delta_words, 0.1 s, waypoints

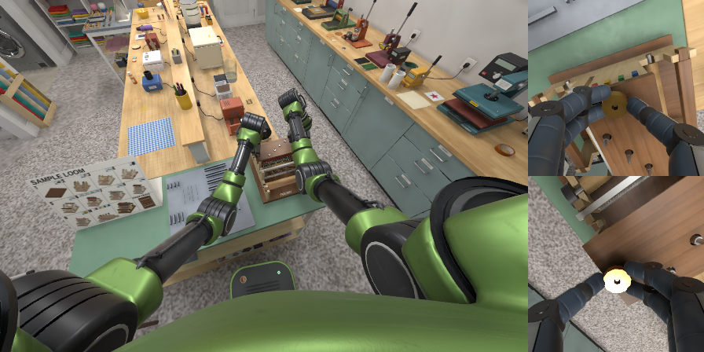R 170 676 622, -2 100 0, -99 -2 16, 18, tips 0 -19 145, 12 17 146, -12 16 146. L -34 675 558, -1 100 -3, 10 3 99, 17, tips 0 18 145, 12 -14 146, -12 -17 147. Base. Camera 899, 0 85 52, 100 0 0

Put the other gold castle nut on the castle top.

R down 2 tipaway 0 open 8t500496500i500504500m500504500 L right 1 down 1 away 1 ccw 1 close 15t500485495i500512495m500516494 B500500500
